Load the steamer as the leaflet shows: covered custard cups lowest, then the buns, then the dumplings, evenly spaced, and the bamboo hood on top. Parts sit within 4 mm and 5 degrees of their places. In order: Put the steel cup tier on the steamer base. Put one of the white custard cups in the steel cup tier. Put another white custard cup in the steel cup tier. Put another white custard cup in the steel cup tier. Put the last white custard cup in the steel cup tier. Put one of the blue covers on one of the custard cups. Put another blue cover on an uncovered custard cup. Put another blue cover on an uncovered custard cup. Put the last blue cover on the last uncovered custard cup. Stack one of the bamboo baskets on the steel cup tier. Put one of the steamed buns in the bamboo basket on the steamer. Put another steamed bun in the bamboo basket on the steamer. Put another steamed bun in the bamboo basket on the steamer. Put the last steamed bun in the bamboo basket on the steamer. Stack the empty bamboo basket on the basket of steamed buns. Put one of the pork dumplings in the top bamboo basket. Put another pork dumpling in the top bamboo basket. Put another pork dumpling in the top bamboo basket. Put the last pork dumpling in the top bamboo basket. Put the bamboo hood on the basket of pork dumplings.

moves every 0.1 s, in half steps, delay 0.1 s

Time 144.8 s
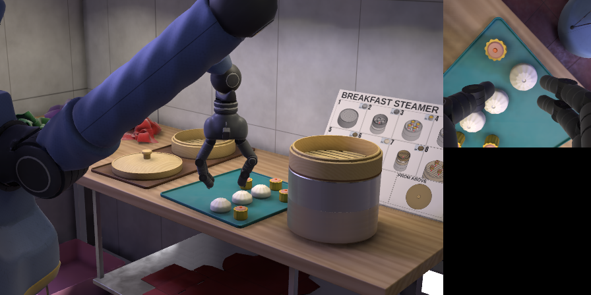C516 R503630640501600501400501505060t500458676i515540678m485540678e508512534

R483522501
R490510501
hold
R498496499
hold
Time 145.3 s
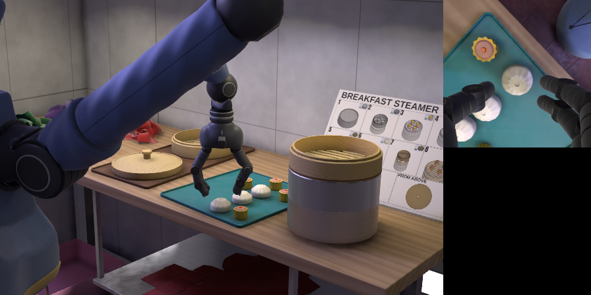C516 R500636640500600500400500505060t500458676i515540678m485540678e511514537

hold
R498506499
R499516497
R499528497
R498536499
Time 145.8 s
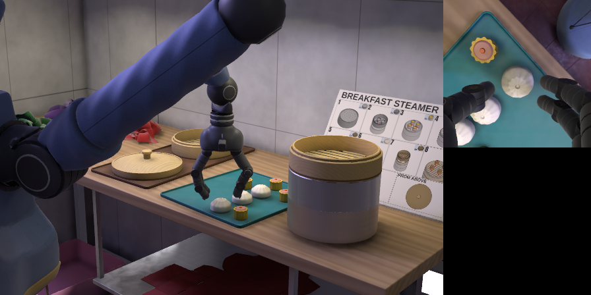C516 R500638640500600500400500505060t500458676i515540678m485540678e512515537

R497532501
R497522501
R497510498
hold
hold
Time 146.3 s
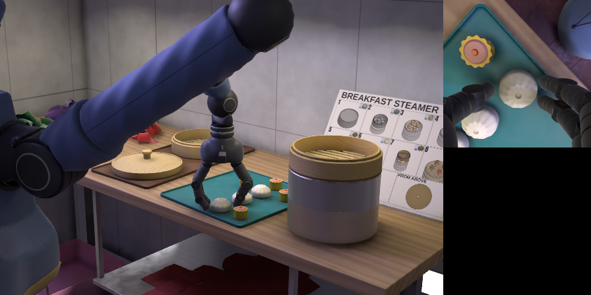C516 R500646640500600500400500505060t500458676i515540678m485540678e515519539

hold
Rt500505500i500495500m500496500
hold
Rt500505500m500496500
Rt500505500i500495500m500496500
Rt500505500i500495500m500496500
Rt500505500i500495500m500496500
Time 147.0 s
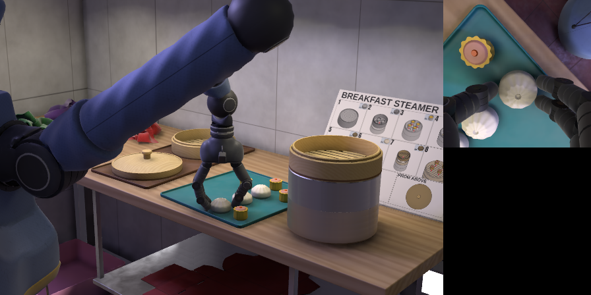C516 R500646640500600500400500505051t500462677i515535678m485536678e515519539

Rt500499500i500501500m500496500
Rt500502499i500498499m500499500
Rt500506499i500496499m500497500
Rt500510498i500494499m500496499
R498492499i500494499m500495499
R498480499i500493499m500494499
R502462497
R507442492e470474475
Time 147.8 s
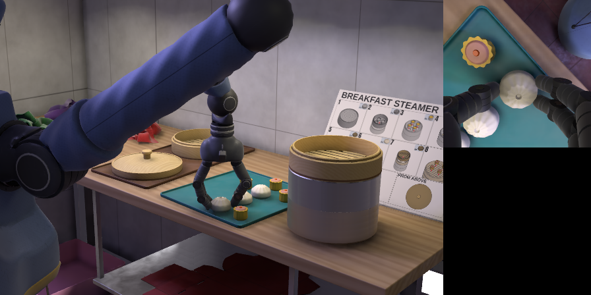C516 R500645640500600500400500505045t500466677i515533678m485534678e515519539

R517426487e462470466
R529414478
R538410471498502499500
R542410469
R543412470
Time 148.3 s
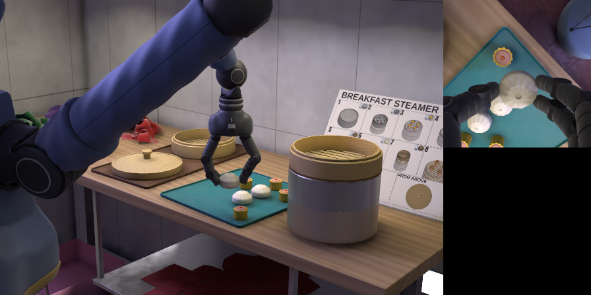C516 R507625635500600501400500505045t500466677i515533678m485534678e504511528

R547414468
R548416466499502497500
R552420464
R560426461
R569434459498502499500
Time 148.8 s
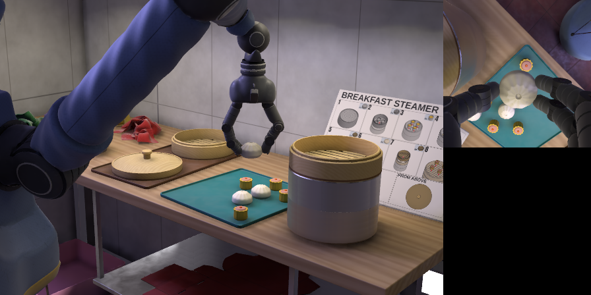C516 R520602626501600501400501506045t500466677i515533678m485534678e491503519

R575446456
R580462455e480480509
R586476453498502499500e490486513
R590488454e488478523
R590496454e484468535
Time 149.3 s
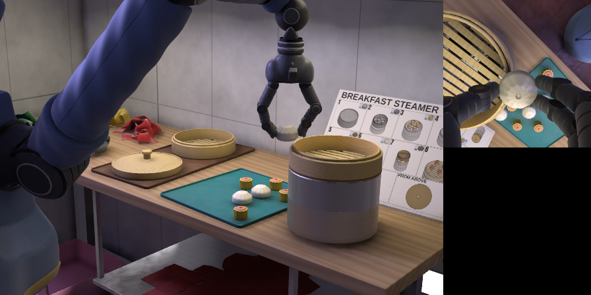C516 R542589614500600501400500508045t500466677i515533678m485534678e484497519

R587500456499502497500e497480533
R578502458499502497500e515498525
R568506464
R551506472
R534504483
